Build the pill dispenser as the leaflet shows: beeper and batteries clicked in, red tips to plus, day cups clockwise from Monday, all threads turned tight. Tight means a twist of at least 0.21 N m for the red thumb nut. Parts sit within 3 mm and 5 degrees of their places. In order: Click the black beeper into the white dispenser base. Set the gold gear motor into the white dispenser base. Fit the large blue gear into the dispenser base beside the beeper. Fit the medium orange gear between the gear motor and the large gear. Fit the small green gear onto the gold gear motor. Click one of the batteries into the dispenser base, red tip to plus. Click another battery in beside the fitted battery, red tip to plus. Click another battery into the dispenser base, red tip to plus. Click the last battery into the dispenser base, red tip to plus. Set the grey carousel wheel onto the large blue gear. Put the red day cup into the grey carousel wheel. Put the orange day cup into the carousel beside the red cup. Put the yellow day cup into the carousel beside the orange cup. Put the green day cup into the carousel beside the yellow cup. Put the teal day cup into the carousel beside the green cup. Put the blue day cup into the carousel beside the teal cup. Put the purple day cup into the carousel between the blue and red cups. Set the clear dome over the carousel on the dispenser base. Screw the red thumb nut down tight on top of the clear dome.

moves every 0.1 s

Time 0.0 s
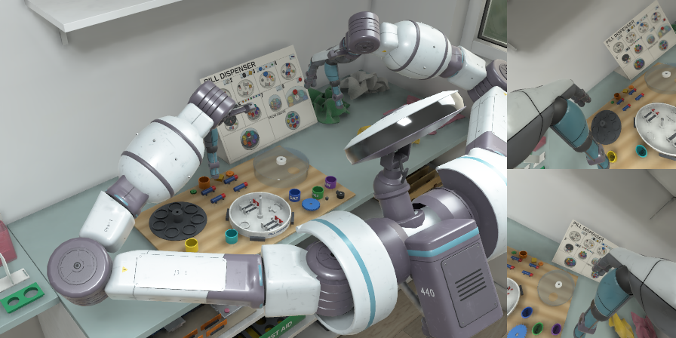C537 R553704623500600500448500586119t521486652i530630654m506630655e672695614 L468715555500600500552500415119t522514652i530370654m506370654e420705444

hold
B495500506
B483501521
B469501540
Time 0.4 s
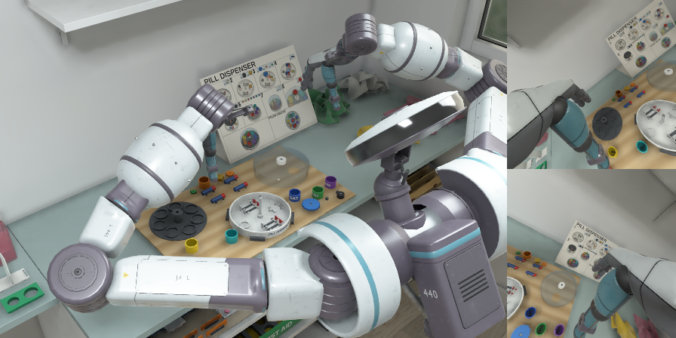C537 R549705619500600499445501584119t521486652i530630654m506630655e670695614 L467716549500600499555499416119t522514652i530370654m506370654e421705439

B459501552
B459501551
B469501539
B485501519
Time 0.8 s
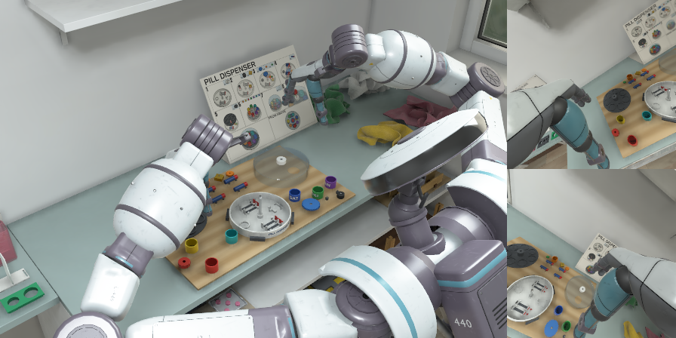C537 R537703596500600501435499576119t521486652i530630654m506630655e656695609 L464714515500600501565501424119t522514652i530370654m506370654e433705402

hold
hold
hold
hold
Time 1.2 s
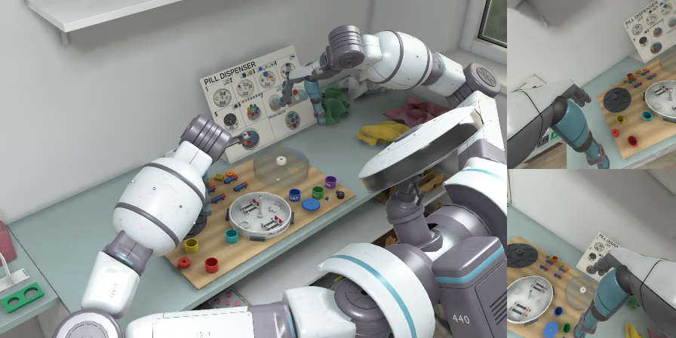C537 R536705599501600500435501576119t521486652i530630654m506630655e655695609 L463715518500600500565500424119t522514652i530370654m506370654e433705401

hold
hold
hold
hold
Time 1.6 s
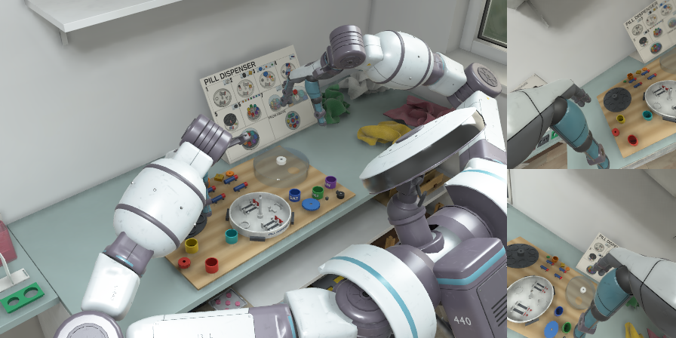C537 R536704598500600500435500576119t521486652i530630654m506630655e655695609 L463715518500600500565500424119t522514652i530370654m506370654e433705401

hold
hold
hold
R499501499499500501500
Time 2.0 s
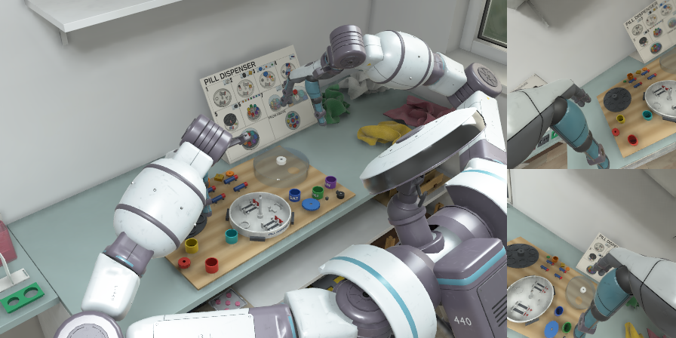C537 R536704598500600500435500576119t521486652i530630654m506630655e655695609 L464715518500600500565500424119t522514652i530370654m506370654e433705401

R498503497497500501500
R497505493495500502500
R496506490492500504500
R495507487490500505500
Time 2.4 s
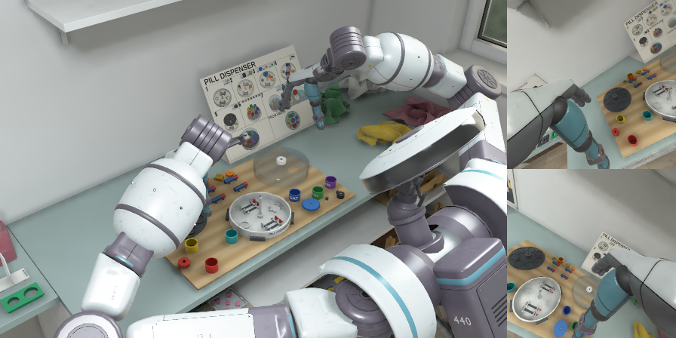C537 R535706594496600492435504576119t521486652i530630654m506630655e656697609 L463715518500600500565500424119t522514652i530370654m506370654e433705401

R494508484487501506500e506505499
R493508480484501506500
R492507477482502507500
R492506475479502508500
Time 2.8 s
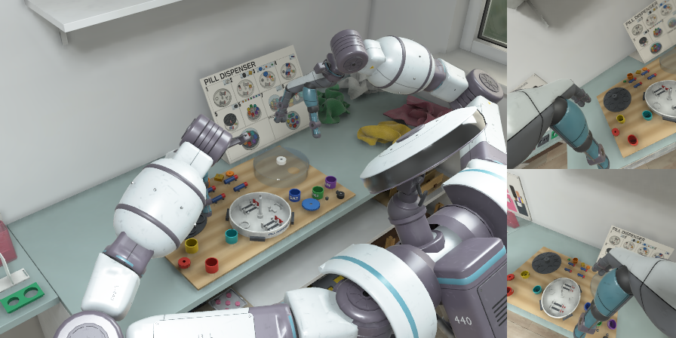C537 R531709585487595471436515575119t521486652i530630654m506630655e658700609 L464715518500600500565500424119t522514652i530370654m506370654e433705400

R492504472476503509500e511514499
R492501470473504509500e511512498
R493497468470505509500e512515498
R494492468467506508500e513515497
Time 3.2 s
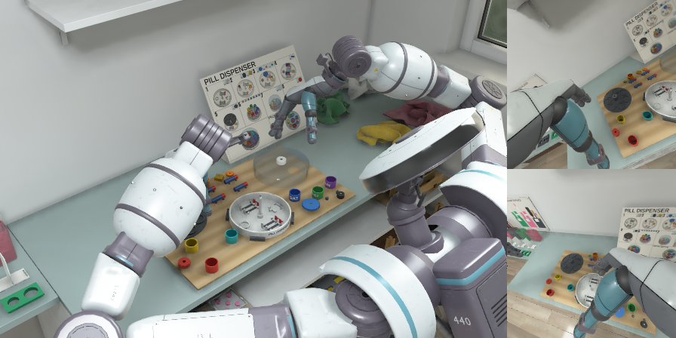C537 R527708571474575439437534570119t521486652i530630654m506630655e661705608 L463715518500600500565500424119t522514652i530370654m506370654e433705401

R495490469464508507500
R495482471462509507500
R496479475459510506500
R497472480456511504500
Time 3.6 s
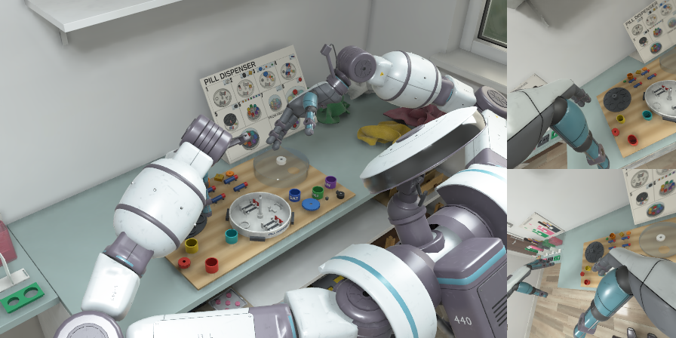C537 R525699559460533414441562551119t521486652i530630654m506630655e667713607 L464715518500600500565500424119t522514652i530370654m506370654e433705400

R498469487453512502500e518516494
R499466495451512501500e520515493
R500464504449512500500
R500463514447513498500
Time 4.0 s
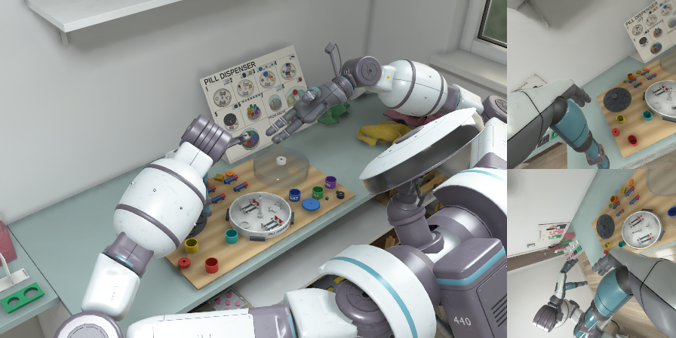C537 R523682558445474421446584510119t521486652i530630654m506630654e674719604 L463715518500600500565500424119t522514652i530370654m506370654e433705401

R501467524445513496500
R502471533443512495500
R503478542442512494500
R503486550441512493500
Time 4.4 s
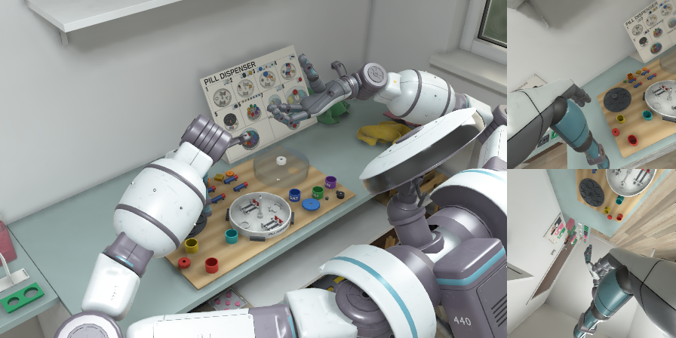C537 R524670574431434470450574455119t521486652i530630654m506630654e682724601 L463715518500600500565500424119t522514652i530370654m506370654e433705401

R504495556440511492500
R506506559439510492500
R507516560439510492500
R508523557441511492500
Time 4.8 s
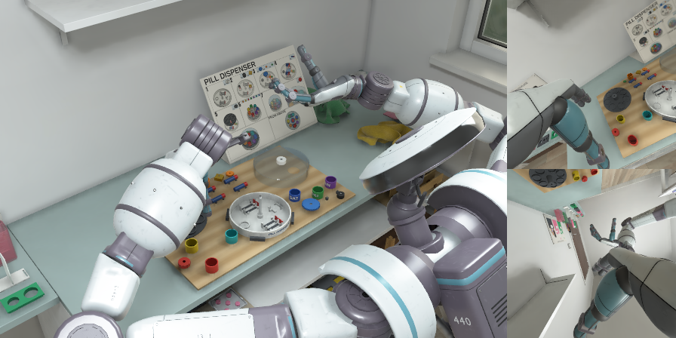C537 R526674601424445535446524419119t521486652i530630654m506630654e690727596 L464715518500600500565500424119t522514652i530370654m506370654e433705401

R507524549446510494500
R504516538454510496500
R498504525464509498500e491504504
R492489510475508499500e481504510
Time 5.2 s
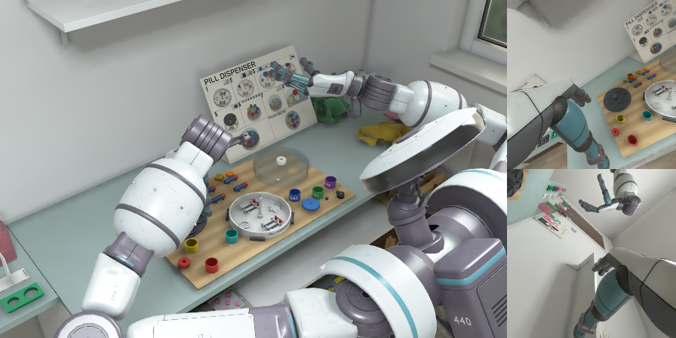C537 R527680616429480567436479426119t521486652i530630654m506630654e692728595 L464715518500600500565500424119t522514652i530370654m506370654e433705401

R486483497482506497500e471504515
R484482489486504495500e469499516
R485490487486503492500e471497515
R489504492483502489500e476495511
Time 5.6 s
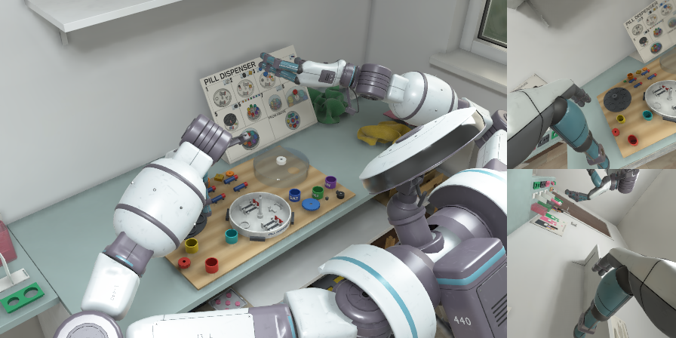C537 R521676613432501573430470435119t521486652i530630654m506630654e681728601 L463715518500600500565500424119t522514652i530370654m506370654e433705401

R495522499477503486500e484496508
R502539506471504484500e492497504
R508551509467506483500
R514554508465507482500
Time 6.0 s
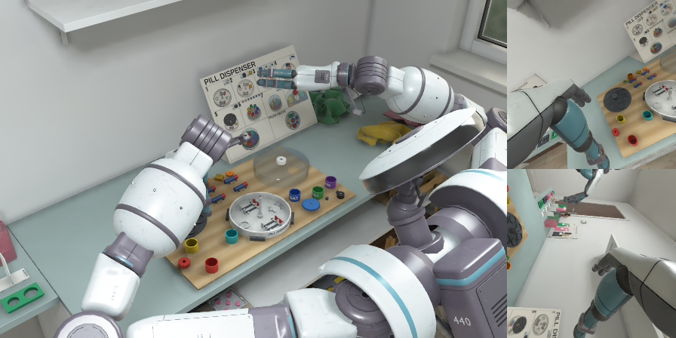C537 R523694614441545568419464454119t521486652i530630654m506630654e677727603 L463715518500600500565500424119t522514652i530370654m506370654e433705401

R519554505466508482500
R522551500468508482500
R523546496470508482500
R523540492472508483500
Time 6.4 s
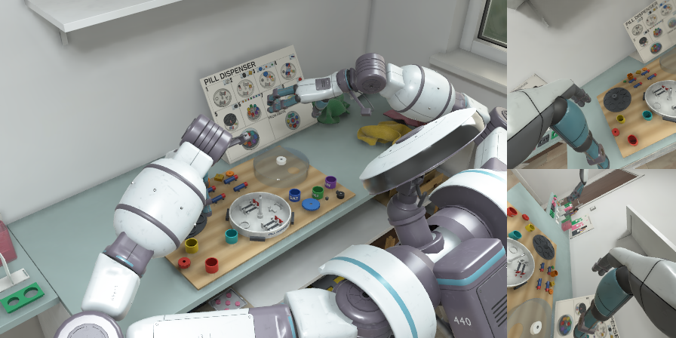C537 R533716613463582545407470478119t521486652i530630654m506630654e679726602 L464715518500600500565500424119t522514652i530370654m506370654e433705401

R523534490475507484500
R523529488478506485500
R522523488480505486500
R521519488483505488500
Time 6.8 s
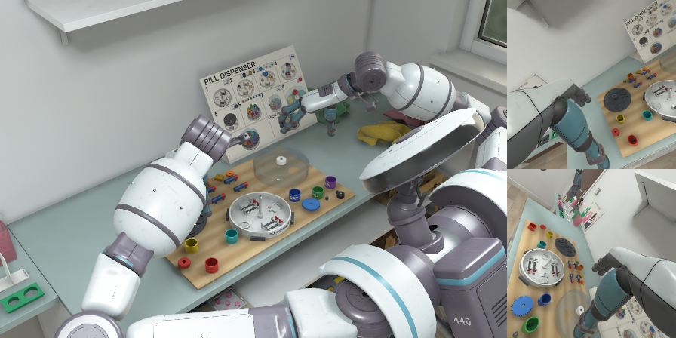C537 R543728607484597520401485493119t521486652i530630654m506630654e680726601 L464715518500600500565500424119t522514652i530370654m506370654e433705401

R519515489485504489500
R516512490488503490500
R513509492490502492500
R511507493492502494500
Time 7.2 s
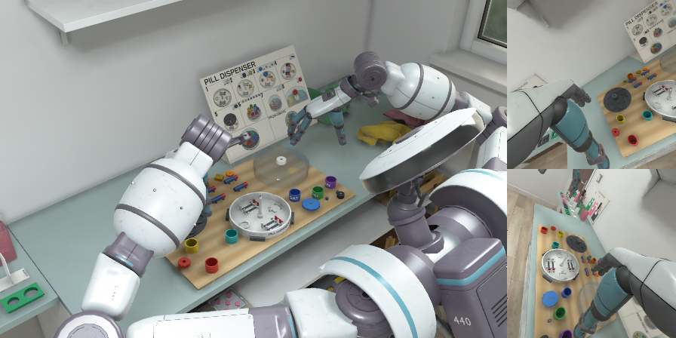C537 R549732602496600505400496499119t521486652i530630654m506630654e681725601 L463715518500600500565500424119t522514652i530370654m506370654e433705401

R508504495494502495500
R505502497496501497500
hold
R501501500
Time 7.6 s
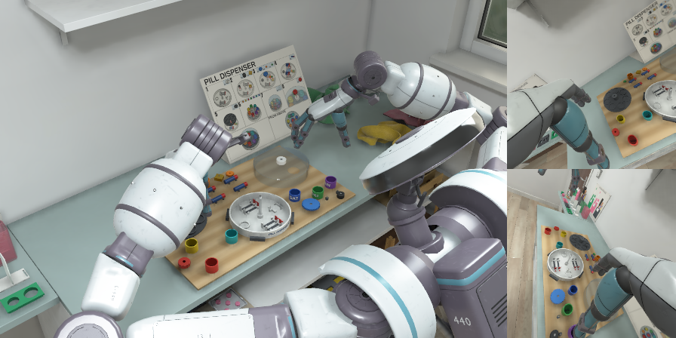C537 R551733601500600500400500500119t521486652i530630654m506630654e681725601 L463715518500600500565500424119t522514652i530370654m506370654e433705401

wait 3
Ri499500500m500497500
Ri497500500m500476497
Ri494500500m501443479
Ri493500499m502432451
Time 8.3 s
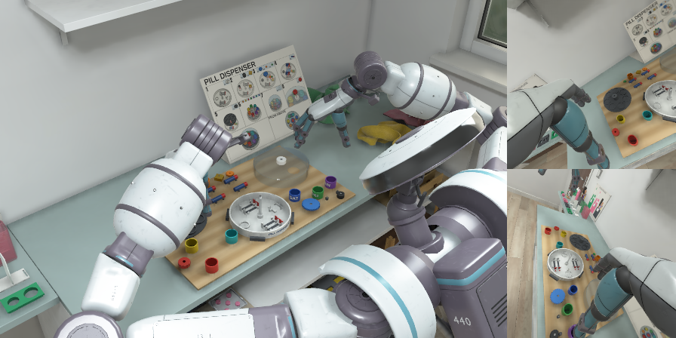C537 R551733601500600500400500500109t521486652i527630653m506602650e681725601 L463715518500600500565500424119t522514652i530370654m506370654e433705401

Rm502453445
Rm502481461
hold
Rm500499495
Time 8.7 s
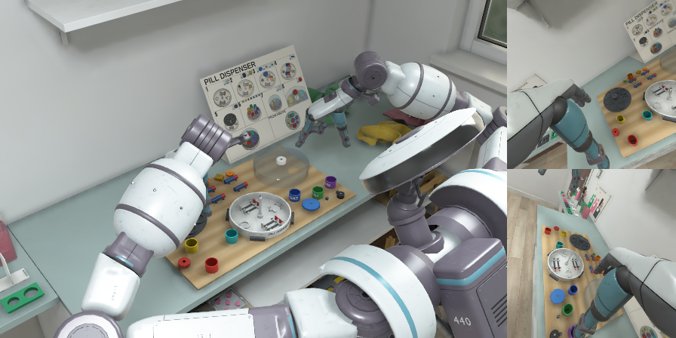C537 R551733601500600500400500500083t522486652i522626654m508554595e681725601 L464715518500600500565500424119t522514652i530370654m506370654e433705401

Rt500501500i499499500
R501500500500501500500t500504501i500496500m500500499 L497500497
R502499500500502500500t500507501i500493500 L492500493
R504500500500503499500t500509501i500493499 L485500487
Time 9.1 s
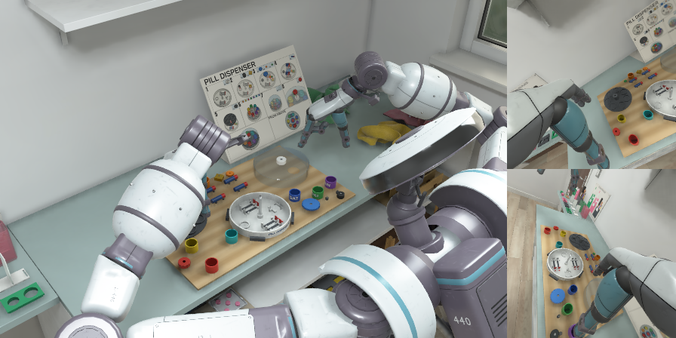C537 R552733601500600500400500501076t522490653i522619656m508554593e682725601 L462715517500600500565500424119t522514652i530370654m506370654e434705399

R506503499500504499500t500510501i500493499 L480500483
R508507499500505500500t500510500i500493499 L473500477
R509509499500506500500t500511500i500492500 L468500473
R511511500500507500500t500511500i500490500 L465500470e515501455
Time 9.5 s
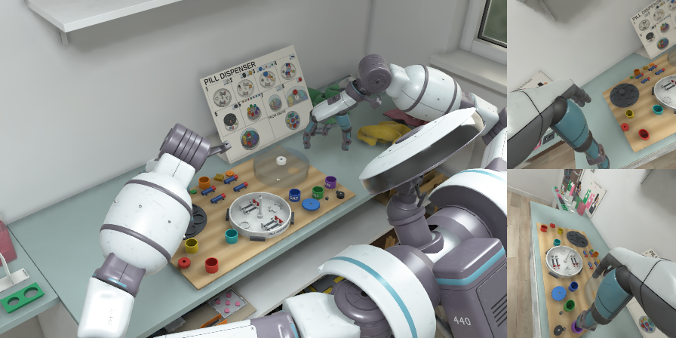C537 R555736601500600500400500508058t522503653i522609655m508554593e686724599 L452715508500600500565500424119t522514652i530370654m506370654e437708386

R511514500500508500500t500511500i500489500 L464500470
R513517500501508500500t500511500i500489500 L468499473
R513520500500509500500t500510500i500489500 L474500477
R514522500500510500500t499510500i500489500 L480500483
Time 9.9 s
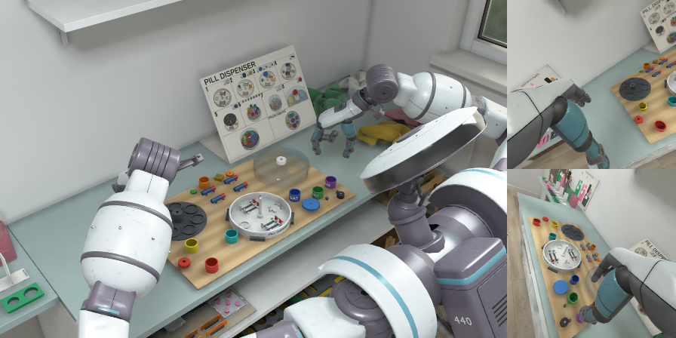C537 R560742601500600500402500519038t522516653i522596655m508554593e694723594 L439715497501600501565500424119t522514652i530370654m506370654e443708372

R514526500500510500500t500509500i500495500 L486500488
R514528499500509500500t500509500i501495500 L492500494
R513528500500508500500t501502499i501495499
R512527500500508500500t500499500i500499500 L499500500
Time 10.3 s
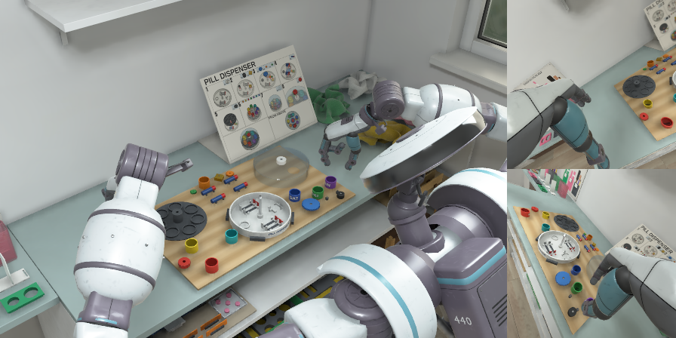C537 R565753601500600500405500532024t522526653i523588655m509554593e702721589 L435715494501600501565500424119t522514652i530370654m506370654e445708368

R510526500500506500500t500501500i500499500
R508525500500505500500t500504500
R506524500500504500500t500505500
R504522500500503500500t500512498i501488498m500500498
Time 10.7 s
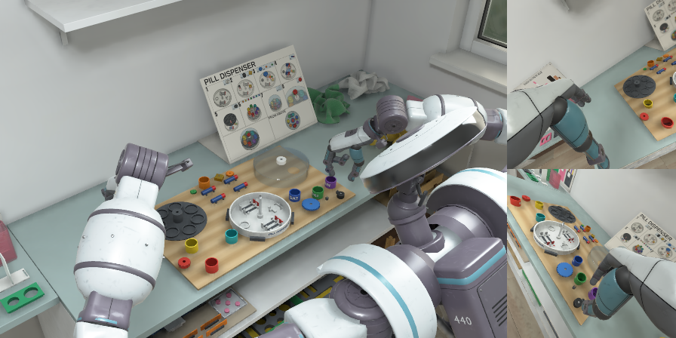C537 R569763601500600500408500540022t522528653i523587655m509554593e707720585 L435715494500600501565500424119t522514652i530370654m506370654e445708368

R503520500500502500500t499500500i499501500m500500499
R502518500500502500500t499499500i499502500m500500501
R501515500t500496501i499505501
R501512500
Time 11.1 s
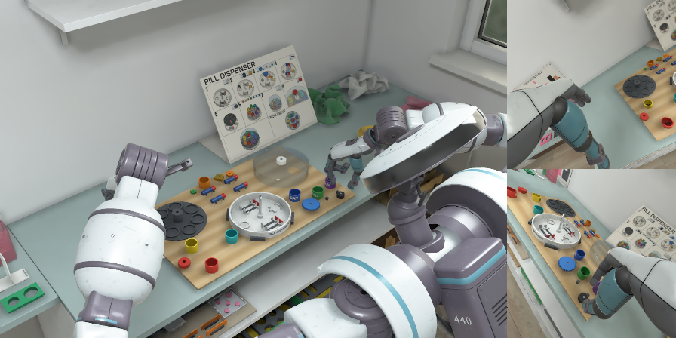C537 R570771601500600500409500542020t521530653i522586654m509554593e708720584 L435715494500600500565500424119t522514652i530370654m506370654e445708368

R500510500
R500508500
R500506500
hold
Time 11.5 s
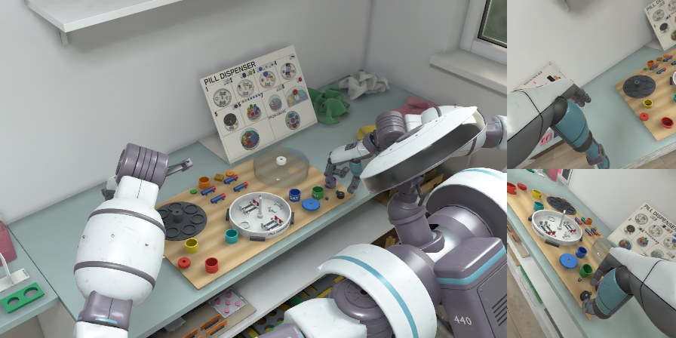C537 R570774601500600500409500542020t521530653i522586655m509554593e708721584 L435715494500600500565500424119t522514652i530370654m506370654e445708368

hold
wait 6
R500501500
R501502501
R501503501
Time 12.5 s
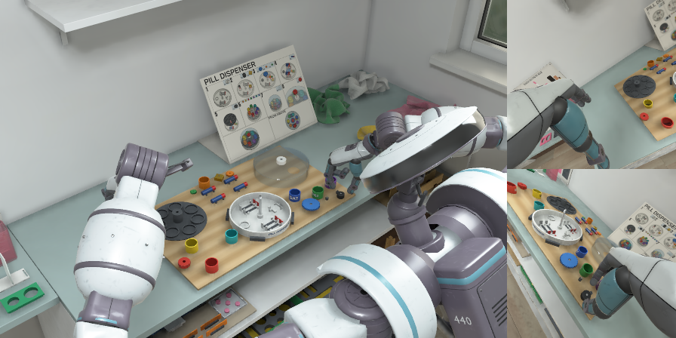C537 R570775601500600500409500542020t521530653i522586655m509554593e709721584 L435715494500600500565500424119t522514652i530370654m506370654e445708368

R500504500
R500506500
R500506500
R500505500
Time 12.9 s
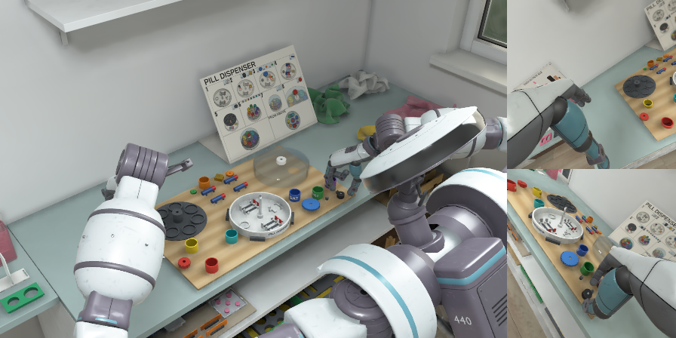C537 R570777601500600500409500542020t521530653i522586655m509554593e709721583 L435715494500600500565500424119t522514652i530370654m506370654e445708368

R500505500
R500505500
R500505500
R500505500
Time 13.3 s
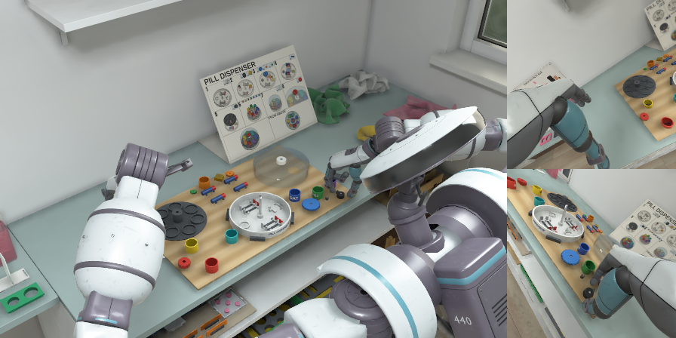C537 R570779601500600500409500542020t521530653i522586655m509554593e709722583 L435715494500600500565500424119t522514652i530370654m506370654e445708368

R500506500
R500506500
R500505500
R500500500
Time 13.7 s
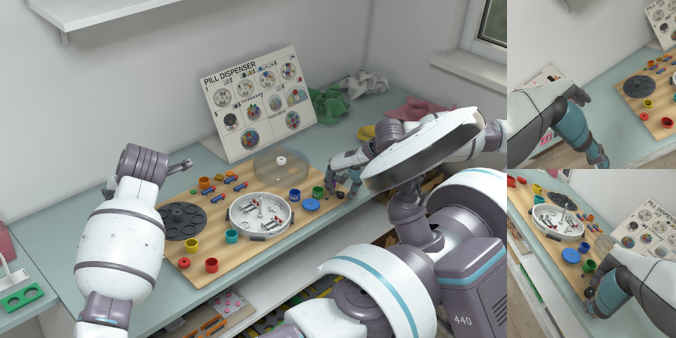C537 R570780601500600500409500542020t521530653i522586655m509554593e709722583 L435715494500600501565500424119t522514652i530370654m506370654e445708368

hold
hold
hold
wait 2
Rt500504500i500498500
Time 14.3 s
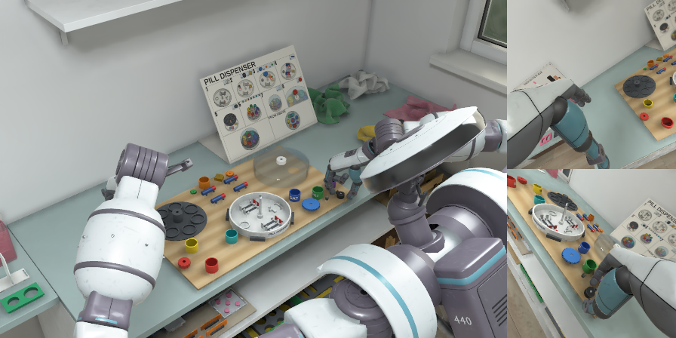C537 R570780601500600500409500542020t521530653i522586655m509554593e709722583 L435715494500600500565500424119t522514652i530370654m506370654e445708368

Rt500506500i501495500
Rt500506500
Rt500505500i501495500
Rt500504500i500495500
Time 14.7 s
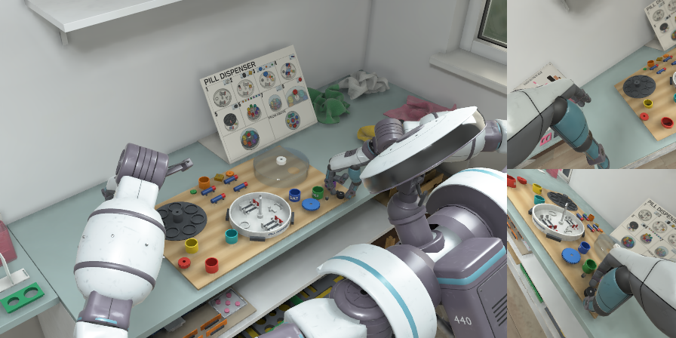C537 R570780601500600500409500542012t522536653i523582655m509554593e709722583 L435715494500600500565500424119t522514652i530370654m506370654e445708368

Rt500504500i500495500
Rt499504500i500495500
Rt500503499i501496499
Rt501509497i502490497m500500497
